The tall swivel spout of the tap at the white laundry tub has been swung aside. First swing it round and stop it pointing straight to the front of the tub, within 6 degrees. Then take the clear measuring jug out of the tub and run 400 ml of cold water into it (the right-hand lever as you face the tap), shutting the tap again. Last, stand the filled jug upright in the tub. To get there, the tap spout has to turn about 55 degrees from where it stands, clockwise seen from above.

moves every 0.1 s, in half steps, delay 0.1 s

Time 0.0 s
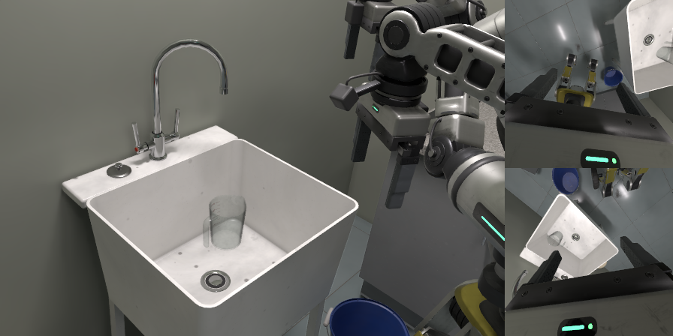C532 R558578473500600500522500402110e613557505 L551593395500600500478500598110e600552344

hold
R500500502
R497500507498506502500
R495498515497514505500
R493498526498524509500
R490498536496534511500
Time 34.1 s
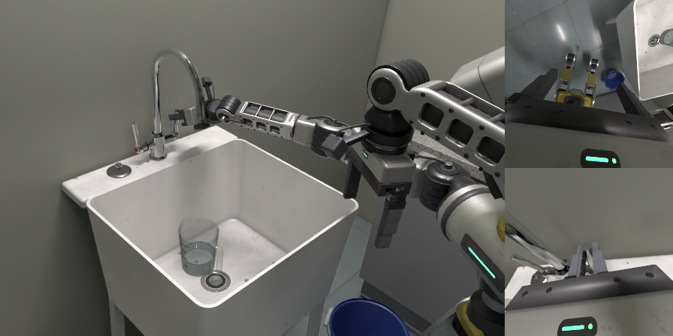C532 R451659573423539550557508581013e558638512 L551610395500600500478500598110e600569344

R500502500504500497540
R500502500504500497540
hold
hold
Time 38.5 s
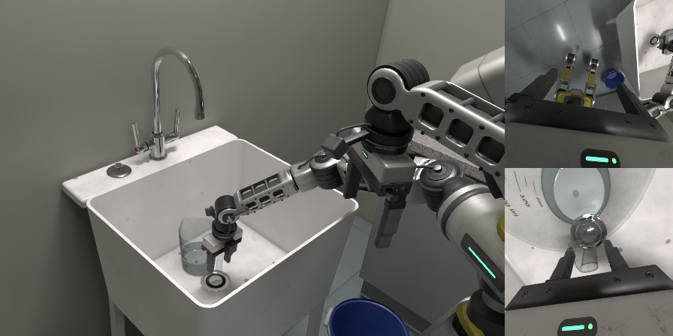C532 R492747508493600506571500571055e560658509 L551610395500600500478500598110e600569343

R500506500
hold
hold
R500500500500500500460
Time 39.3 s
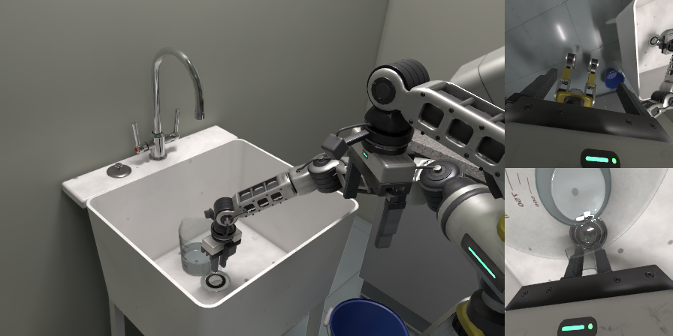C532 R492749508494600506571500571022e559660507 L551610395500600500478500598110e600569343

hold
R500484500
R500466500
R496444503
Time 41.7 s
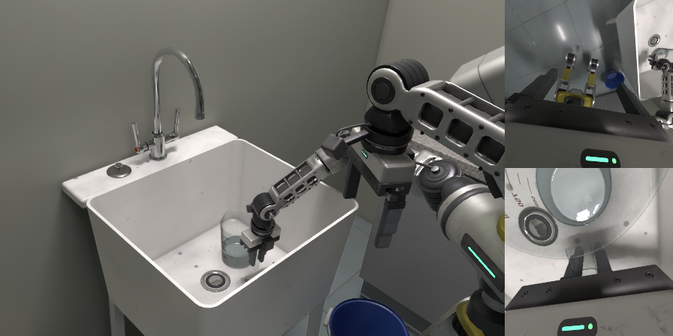C532 R520748516495600506580500560022e578648525 L551610395500600500478500598110e600569343

hold
hold
R500502500
hold
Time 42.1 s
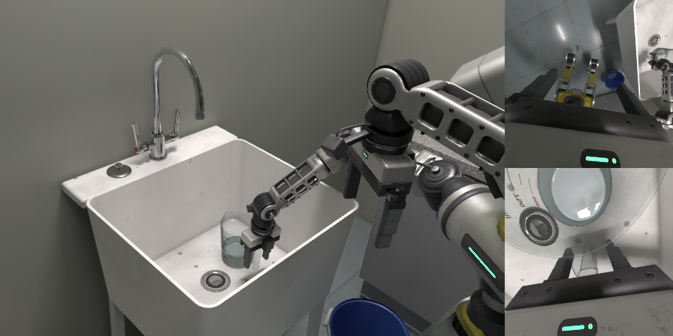C532 R520748516494600506580501560060e578648525 L551610395500600500478500598110e600569343

hold
hold
R502476498
R503450495
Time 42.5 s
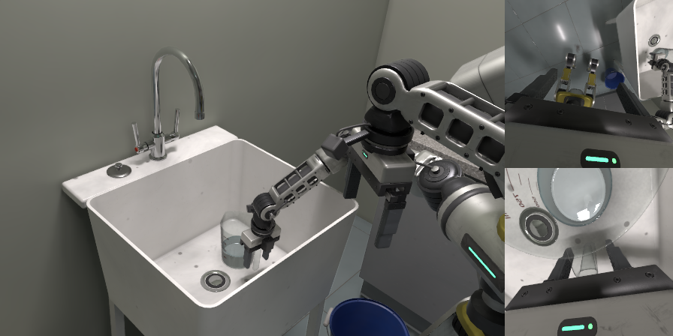C532 R520748516495600506580501560060e578648525 L551610395500600500478500598110e600569343

R503426495
R505412495
R505400495502500500500
R507396493504500501500
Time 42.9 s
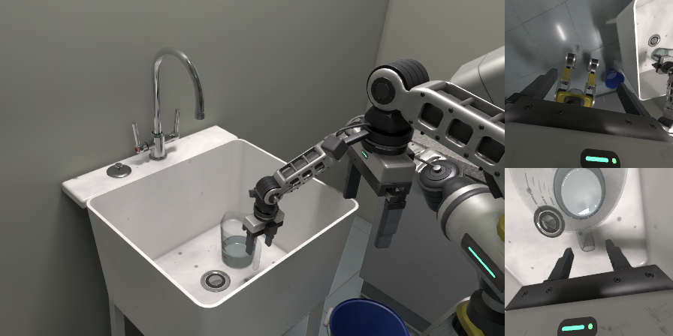C532 R521731515494600507580501560060e583642529 L551610395500600500478500598110e599569343

R505396493505500503500
R505398493507500505500
R507400493512500508500
R507404493514500510500
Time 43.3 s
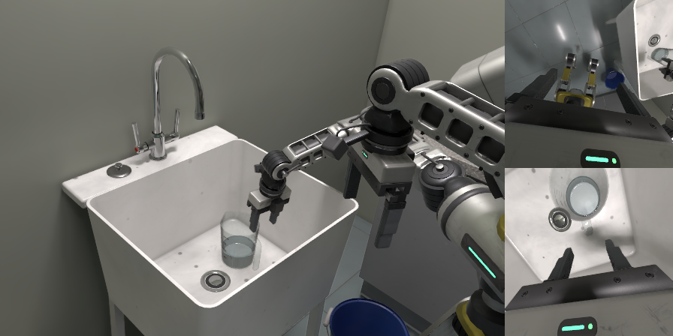C532 R522709514491599512580500560060e591635532 L551610395500600500478500598110e599569343

R505412493514500510500
R503424495512500508500
R503438495510500508500
R503452495509500506500
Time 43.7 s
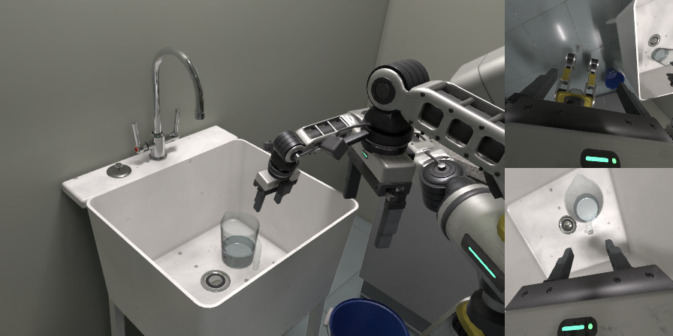C532 R523690512484596521580500560060e596632533 L551610395500600500478500598110e599569343

R502474498
R500492500
hold
hold
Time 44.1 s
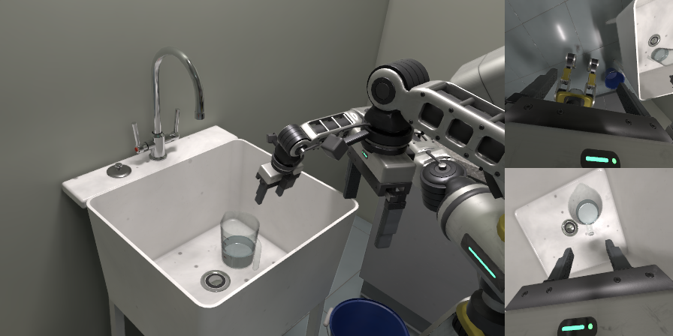C532 R524686512481595524580500560060e597631533 L551610395500600500478500598110e599569343

hold
hold
hold
hold
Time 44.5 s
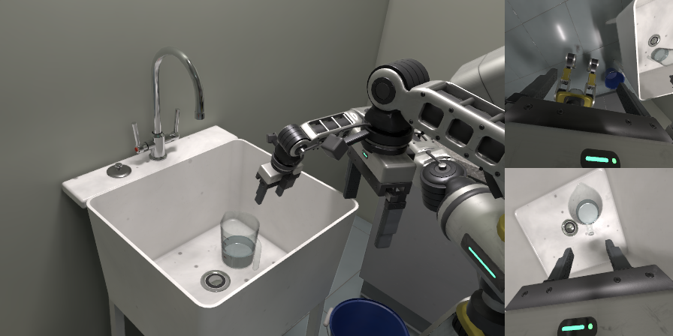C532 R524686512482595524580500560060e597631533 L551610395500600500478500598110e600569343

hold
hold
hold
hold
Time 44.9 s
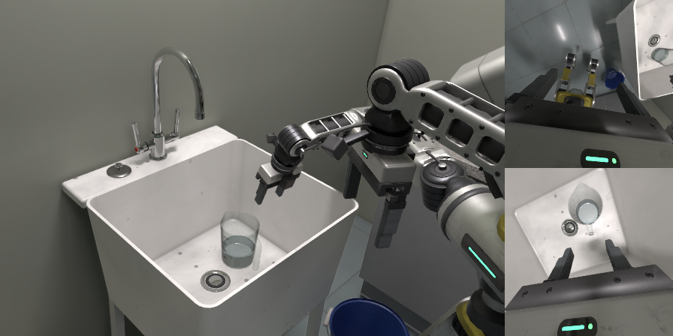C532 R524686512482595524580500560060e597631533 L551610395500600500478500598110e600569343

hold
hold
hold
hold
